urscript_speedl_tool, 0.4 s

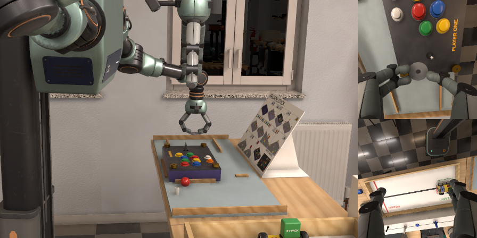R 25 115 833, -1 100 0, 3 0 100, 126, tips 0 -75 146, 12 74 147, -12 74 147. L 80 520 1922, 0 100 0, -100 0 5, 27, tips 0 25 130, 12 -21 131, -12 -18 130. Base. Camera 649, 1 23 97, 100 -2 0

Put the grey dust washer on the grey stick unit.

speedl(in_tool([0.034, -0.006, 0.000, 0.00, -0.02, 0.00]), a=5) # right
rq_move(0) # right
set_thumb([0.000, 0.000, 0.000]) # right
set_index([0.000, 0.000, 0.000]) # right
set_middle([0.000, 0.000, 0.000]) # right
speedl(in_tool([0.002, 0.013, -0.005, 0.01, 0.00, 0.00]), a=5) # left
rq_move(230) # left
set_thumb([0.000, 0.000, 0.000]) # left
set_index([0.000, 0.000, 0.000]) # left
set_middle([0.000, 0.000, 0.000]) # left
set_base([-0.075, 0.003, 0.009])
